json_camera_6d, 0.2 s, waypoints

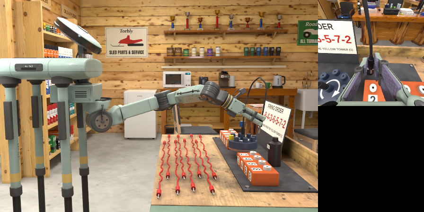R 433 59 1320, 87 49 4, -2 11 -99, 15. Base. Camera 432, 0 -99 -12
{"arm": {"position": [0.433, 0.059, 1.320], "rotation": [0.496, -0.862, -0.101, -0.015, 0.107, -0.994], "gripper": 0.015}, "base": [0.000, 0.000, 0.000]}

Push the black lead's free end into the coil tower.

{"arm": {"position": [0.481, 0.064, 1.322], "rotation": [0.377, -0.921, -0.093, 0.045, 0.119, -0.992], "gripper": 0.000}, "base": [0.000, 0.000, 0.000]}
